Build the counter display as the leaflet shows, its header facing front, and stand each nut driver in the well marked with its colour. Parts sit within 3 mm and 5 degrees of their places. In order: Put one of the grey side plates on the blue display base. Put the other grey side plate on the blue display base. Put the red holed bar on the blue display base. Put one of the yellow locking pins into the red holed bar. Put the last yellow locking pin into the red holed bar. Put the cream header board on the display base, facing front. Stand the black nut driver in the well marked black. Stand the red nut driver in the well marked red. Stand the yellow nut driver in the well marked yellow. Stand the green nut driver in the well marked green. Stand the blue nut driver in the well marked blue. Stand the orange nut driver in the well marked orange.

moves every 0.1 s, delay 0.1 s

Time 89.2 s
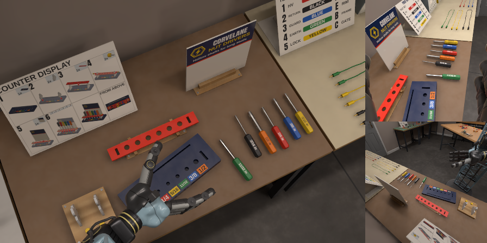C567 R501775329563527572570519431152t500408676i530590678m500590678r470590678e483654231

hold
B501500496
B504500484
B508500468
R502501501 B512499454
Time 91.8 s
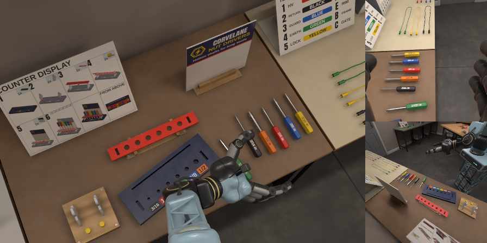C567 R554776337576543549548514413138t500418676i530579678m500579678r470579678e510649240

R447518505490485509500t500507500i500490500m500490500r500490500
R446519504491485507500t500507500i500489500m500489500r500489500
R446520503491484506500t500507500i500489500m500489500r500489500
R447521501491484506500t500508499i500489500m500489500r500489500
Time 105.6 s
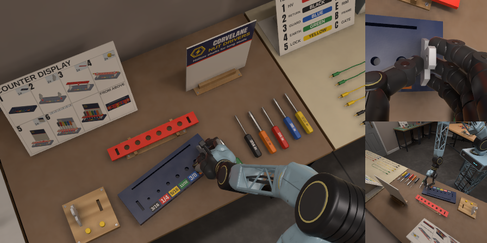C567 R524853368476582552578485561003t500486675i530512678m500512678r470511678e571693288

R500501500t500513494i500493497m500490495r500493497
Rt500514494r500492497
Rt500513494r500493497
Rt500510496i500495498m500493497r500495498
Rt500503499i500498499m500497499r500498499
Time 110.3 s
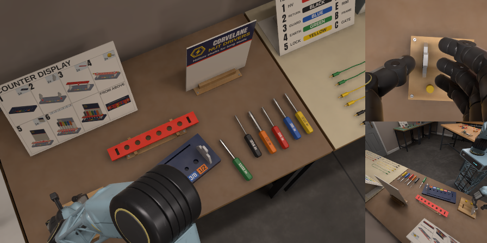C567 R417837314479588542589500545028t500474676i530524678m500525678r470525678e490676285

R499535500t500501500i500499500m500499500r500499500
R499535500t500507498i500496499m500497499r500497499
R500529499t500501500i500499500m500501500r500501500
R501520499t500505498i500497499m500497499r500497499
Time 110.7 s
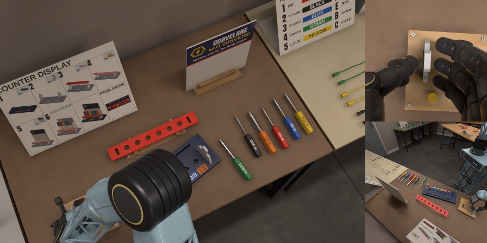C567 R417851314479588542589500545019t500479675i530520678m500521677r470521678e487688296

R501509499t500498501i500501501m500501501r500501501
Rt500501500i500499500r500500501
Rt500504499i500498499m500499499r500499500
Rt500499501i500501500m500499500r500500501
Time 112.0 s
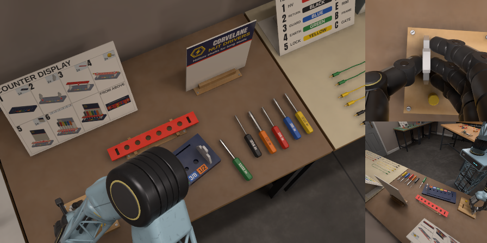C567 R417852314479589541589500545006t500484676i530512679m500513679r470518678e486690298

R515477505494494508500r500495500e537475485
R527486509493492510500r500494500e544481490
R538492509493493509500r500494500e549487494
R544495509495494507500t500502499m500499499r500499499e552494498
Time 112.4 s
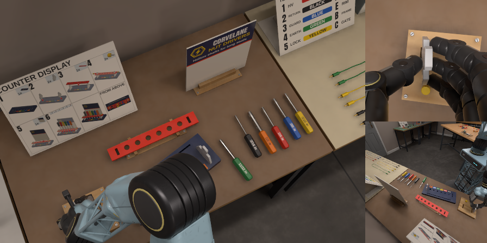C567 R422843316468589533585511551007t500483676i530513678m500513678r470512679e499680292

R547498509497496505500t500511496i500495499m500494498r500497498e553498500
R547499509498497504500t500519491i500490496m500490496r500493496e553500500
R548500508498498504500t500523489i500488495m500488495r500489495e552502498
R550500508499498504500e552502495
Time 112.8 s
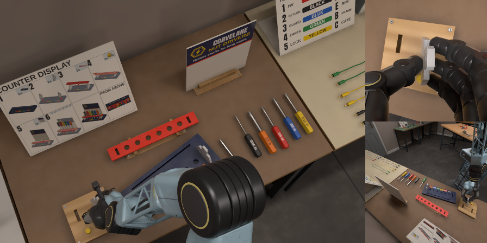C567 R440842319460588527581520555003t500485676i530512678m500512678r470511678e520678292

R551501508500498504500m500488495e553504493
R549502507501499504500e554507493
R546504505502499504500e555511493
R537506503504500505500e552517497
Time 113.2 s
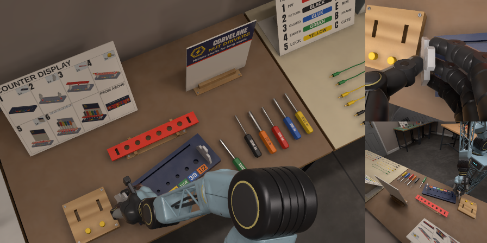C567 R461842323454585525578525557002t500486675i530512677m500511678r470510678e541680289

R526509502505500506500
R513511501504500505500
R505513500503500503500
R500509499
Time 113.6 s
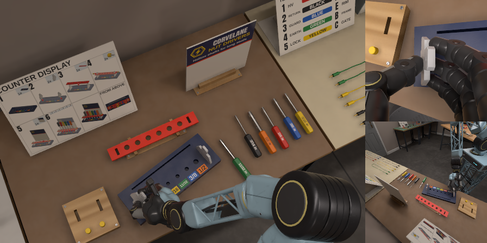C567 R472845324448580530576527559002t500486675i530512677m500511678r470510678e560688290

R499504500
hold
hold
hold
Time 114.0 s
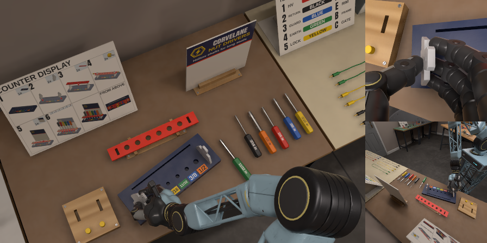C567 R472848324448579531576527559002t500486675i530512677m500511678r470510678e561691292

hold
R501501500503500500500
R501503500506500499500
R501504500506499499500
R501503500505499499500
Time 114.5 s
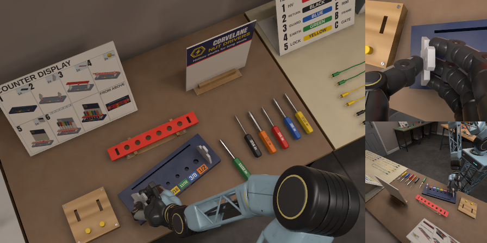C567 R472848324448578534576525560002t500486675i530512677m500511678r470510678e560691293

R504503500503500500500
R505504500
R504504501501501499500
R502503500502501498500
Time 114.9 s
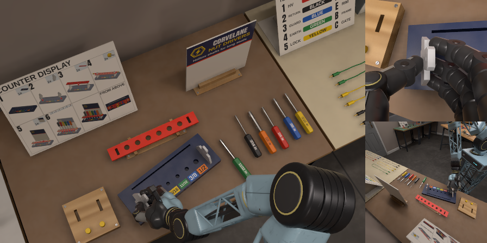C567 R473850324448577537576522562002t500486675i530512677m500511678r470510678e560693295

R498502497505501495500e475494507
R496502495507501491500e461491509
R493502495507501486500e447487509
R492503497505502484500e440485506
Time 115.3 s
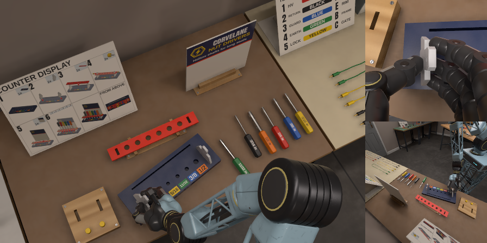C567 R473851324453577543577513562002t500486675i530512677m500511678r470510678e552691297

R492503498502502484500e441486503
R492505499501501485500e448490502
R494506500500500490500
R497507500500500495500
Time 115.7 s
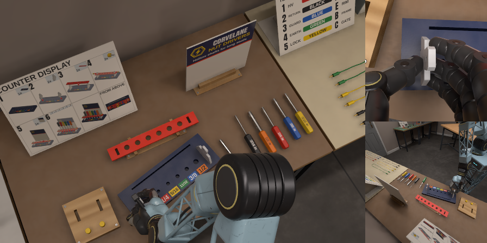C567 R471852323471583547579493561002t500486675i530512677m500511678r470510678e531687299

hold
hold
Rt500515493i500491496m500491496r500492497
Rt500505498i500497499m500497499r500497499
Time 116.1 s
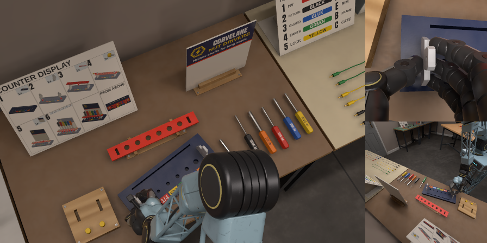C567 R470854323474584547579490561002t500486675i530512677m500511678r470510677e526687299

Rt500499500i500501500m500501500r500500499
R499501500501500501500r500501500
Ri500501500m500501500r500501500
R500499500t500500499i500501500m500501500r500501501
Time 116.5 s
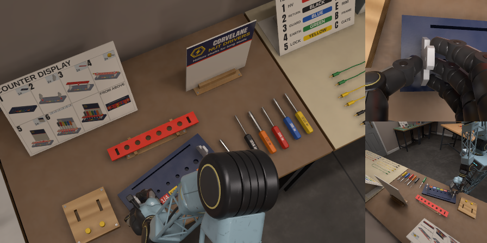C567 R470854323474584548579489561006t500484676i530514678m500513678r470511677e526687300

R500492500500500500500t500497500i500503500m500503500r500504501
R500482500499500499500t500493500i500507500m500507500r500510501
R500469500499498499500t500489500i500510500m500510500r500512500
R500461503499494497500t500488500i500512500m500512500r500513500
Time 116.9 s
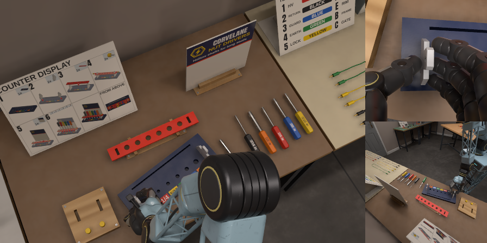C567 R470851323474584548579489561011t500481676i530517678m500516678r470515678e525683296

R501459516499484493500t500488500i500512500m500512500r500512500e503459451
R501460531499473489500t500488500i500512500m500512500r500512500
R504470549498468488500t500488500i500512500m500512500r500512500
R505482560498468487500t500488500i500512500m500512500r500512500
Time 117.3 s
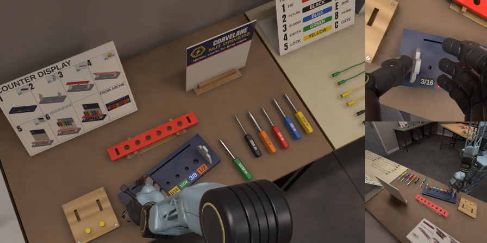C567 R470835329473587541563484576039t500467676i530531678m500530678r470530678e525668278

R507495566497470487500t500488500i500511500m500512500r500511500
R508502567496471487500r500508500
R510508566495473487500t500495500
R511513565495474487500
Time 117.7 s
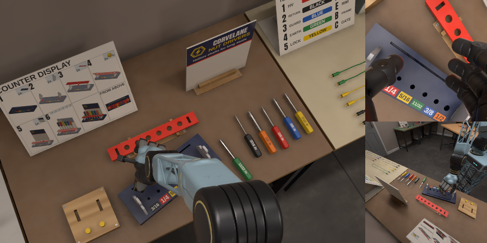C567 R472831354474593526521480596066t500454676i530544678m500544678r470544678e522670281

R511518562494474486500
R511521558494474485500
R508522548494475485500
R506522535494478486500
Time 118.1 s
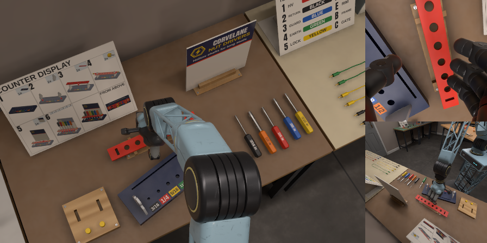C567 R476838380486599509480488597069t500453676i530545678m500545678r470545678e517686299

R503520520496484490500
R501517508498490494500
R500510501
hold
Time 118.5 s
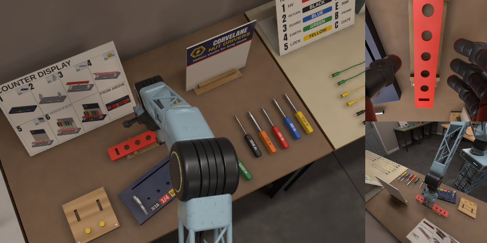C567 R478846390499600500455500590069t500453676i530545678m500545678r470545678e511700310

hold
hold
R499510499t500502500i500498500m500498500r500498500
R498521499500500499500t500505500i500495500m500495500r500495500
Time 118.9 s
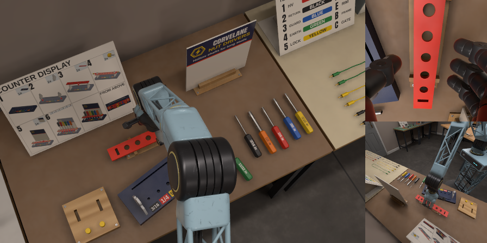C567 R478847389500600500455500589069t500453676i530545678m500545678r470545678e510700310

R498528499
R499527499t500501500i500500501m500500501r500499500
R500523499t500506500i500497500m500497500r500497500
R500518500t500501500i500499500m500498500r500499500e502511507
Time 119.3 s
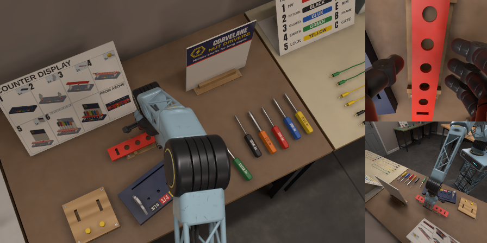C567 R478857389501600500455501589062t500456676i530542678m500542678r470542678e508706313

R500510500t500504499i500497499m500497499r500497499
Rt500499500i500499500m500499500r500499500
Rt500499500
Rt500499500
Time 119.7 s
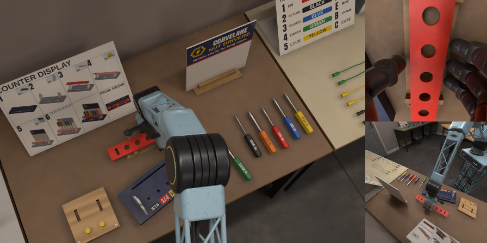C567 R478862389501600500455500589057t500459675i530540678m500539678r470539678e509709316

R500500500t500501500i500499500m500498500r500499500
Rt500505500i500495500m500495500r500495500
Rm500495500
Rt500505500i500495500m500495500r500495500
Rt500505500i500495500m500495500r500495500
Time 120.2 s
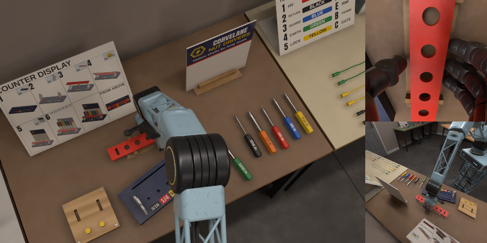C567 R478862389501600500455500589051t500461676i530537678m500536678r470536678e509709315

Rt500505500i500495500m500495500r500495500
Rt500501500i500495500m500499500r500495500
Rt500504499i500498499m500498499r500498499
Rt500513496i500494498m500494498r500495498
Rt500522493i500490497m500489497r500491497
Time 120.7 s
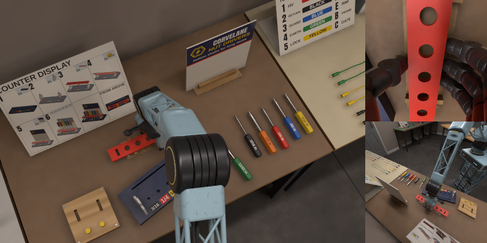C567 R478862389501600500455500589046t500464676i530532678m500533678r470532678e509709315

R500498500t500524492i500489497m500488497r500489497
R500490500t500523493i500488497r500488497
R501481499m500487497
R503470494498500499500
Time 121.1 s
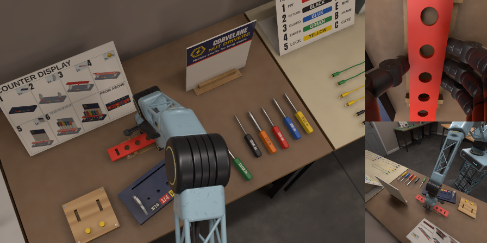C567 R478861389501600500455500589042t500466675i530532678m500532678r470532678e509708315

R507463486495500497500
R512458475492499495500
R517458463491498495500
R521463454492497496500
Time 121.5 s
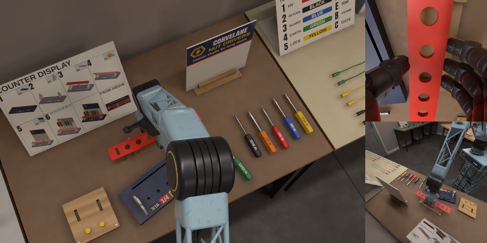C567 R481847384504600495455507589042t500466675i530532678m500532678r470532678e510698309

R523471448494495497500
R523481443498493499500
R522489443501491502500
R519499451505490505500
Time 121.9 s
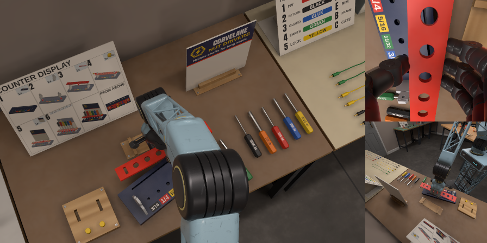C567 R489835364508599489449514585042t500466675i530532678m500532678r470532678e514683296

R514508464507489507500
R507514479506492506500
R503514491504495504500
R500510498
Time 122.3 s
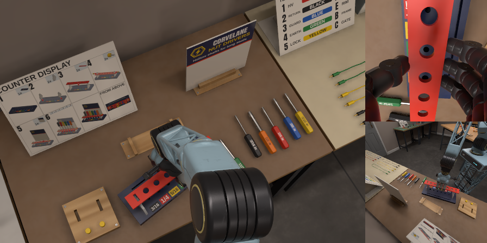C567 R495837348501600499437502578042t500466675i530532678m500532678r470532678e521674287

hold
hold
hold
hold
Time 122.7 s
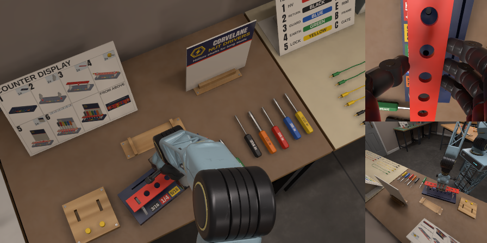C567 R495840348500600500436500577042t500466675i530532678m500532678r470532678e522675288

R503502503501500501500
R504504505502500501500
R504505504
R501504501
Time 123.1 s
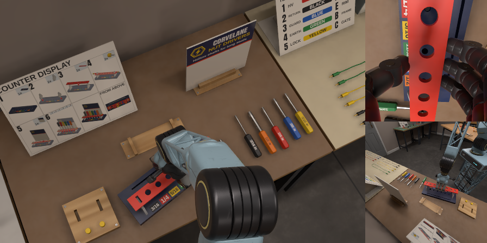C567 R496841349499600501436498577042t500466675i530532678m500532678r470532678e523675288

R499503499
R498501498
R497501497
R497502496
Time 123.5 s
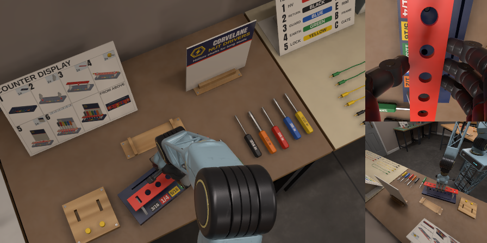C567 R496842349499600502436498577042t500466675i530532678m500532678r470532678e522676289

R497502496
R496502497500500501500
R497503498
R500503499
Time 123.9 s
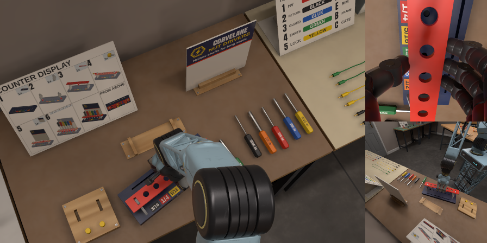C567 R495842348498600502436498577042t500466675i530532678m500532678r470532678e521676289

R503503501
R505503503
hold
R502501502
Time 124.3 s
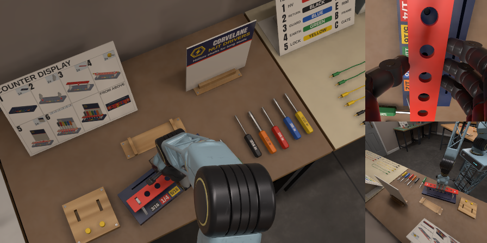C567 R496844348498600502436498577042t500466675i530532678m500532678r470532678e522677290

R500499500
hold
R500499500
hold
R500503500
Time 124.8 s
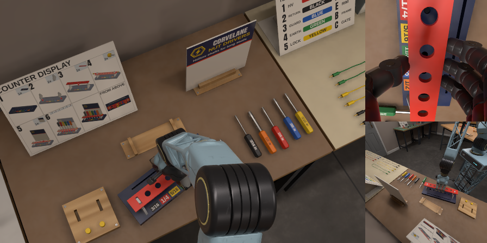C567 R496844349498600502436498577042t500466675i530532678m500532678r470532678e522677290

R500509499
R500514499
R499514500
R499509500
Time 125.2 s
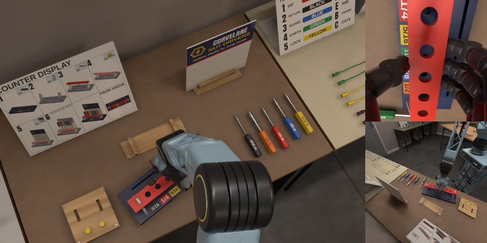C567 R496847348498600502436498577042t500466675i530532678m500532678r470532678e522679292

R500504499
hold
hold
R500500500
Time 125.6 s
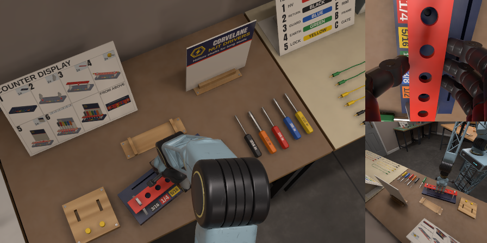C567 R496849348498600502436498577042t500466675i530532678m500532678r470532678e521680294

Rt500514497i500495499m500491499r500496500
Rt500501504i500512504m500506504r500513504
Rt500471508i500554501m500529505r500555501
Rt500450504i500573491m500551501r500573491
R500501501t500447497i500574475m500545497r500573475
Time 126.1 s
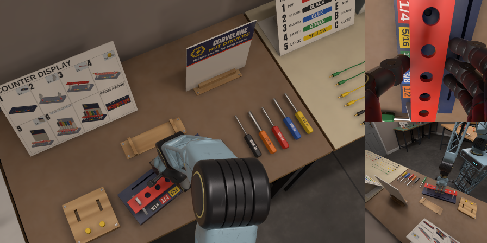C567 R496849348498600502436498577056t500462679i530550683m500541682r470550683e521680294

Rt500463493
Rm500513496r500521485
Ri500508494m500507498r500508493
Rt500496498
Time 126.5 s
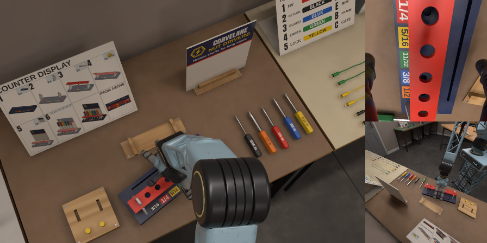C567 R496849348498600502436498577152t500411678i530622659m500586679r470621660e521680294

R500495500t500501499m500497500
R500487500t500506500m500492500
R499479499500496498500t500509500m500490500
R498475499500489496500t500510499m500490499
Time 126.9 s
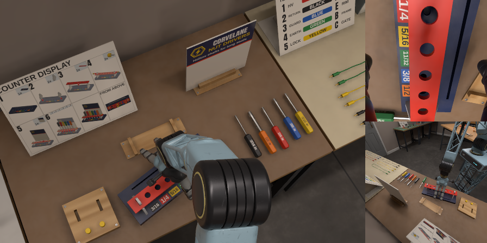C567 R496847349498600502436498577151t500411676i530623658m500585679r470624657e522679292

R493474498500480493500t500509499m500490499
R489475497500473490500t500508499m500490499
R483477494500469488500t500507500m500490500
R478480493500467487500t500507500m500489500
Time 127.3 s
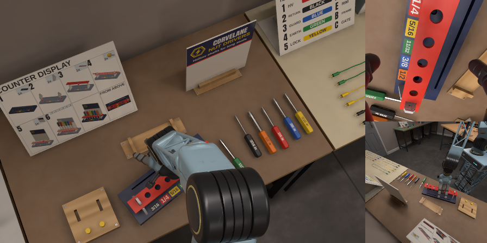C567 R494837348506600503418503558126t500423676i530623659m500571678r470624657e518673286

R476483492499467486500t500507500m500489500
R474485490499467486500t500508500m500489500
R472488488499467486500t500508500m500489501
R471490487499467486500t500509500m500488501
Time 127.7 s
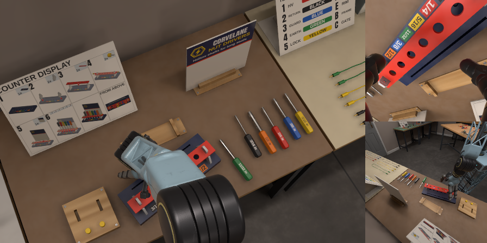C567 R485829345522597509403520514105t500431676i530623659m500558678r470624656e507669280

R471493486499468485500t500509500m500488500e474499492
R470494486499468485500t500509500m500488500
R470496484498468485500t500509500m500489500
R469498483497468485500t500509500m500489500
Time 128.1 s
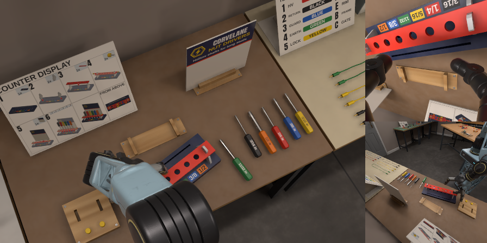C567 R473826339534592521413539469081t500440676i530623659m500544678r470624656e496668276

R470501482497469484500t500509500m500489500
R470502481496469483500t500510500m500488500
R471504480495470482500t500511500m500494500
R471506480495471482500t500512500m500495500
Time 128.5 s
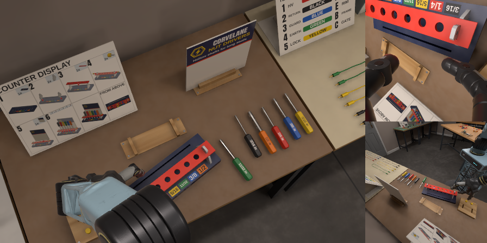C567 R461825332541584534447553434058t500450676i530623659m500531679r470624656e485670274

R472508479495471482500t500512500
R472510478494471480500t500512500
R474512477494472479500t500512500
R475515477493473478500t500503499i500501499m500495498r500500501
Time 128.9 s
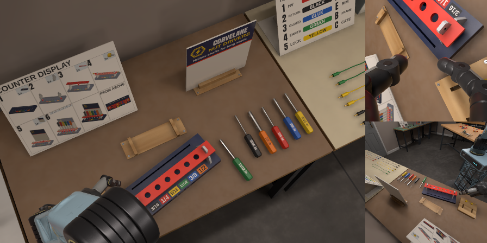C567 R450828324546576547494555417040t500463676i530623659m500526678r470624656e472675275

R477516476493474477500t500501500i500502498m500499500
R478518475493475476500t500503500r500500501
R480521475493477475500t500505499i500502498m500497499r500499501
R482523475493478474500t500509498i500498501m500489497r500496504
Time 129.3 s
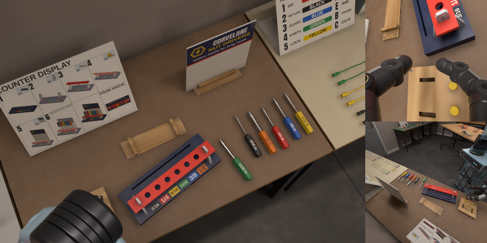C567 R440834314549565558542540419033t500468676i530622659m500525678r470625657e456685275

R486524477493480475500t500502500i500503497m500501500r500501499
R490524479494483476500m500505501
R494523485496487480500i500503497r500502498e466537500
R496522491498492487500i500503497e475532502
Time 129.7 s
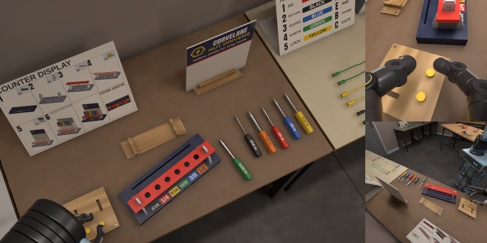C567 R434844305553553567574511433026t500473675i530620661m500522677r470624658e438700274

R499516496500496494500
R501508499500499498500i500503497
hold
Ri500503497
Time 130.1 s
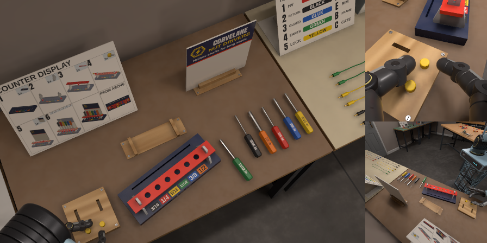C567 R433850303554547570579500439029t500473676i530618663m500525678r470624657e431709275

R500499500500500500500i500504497
hold
R503503503
R508510510i500505496
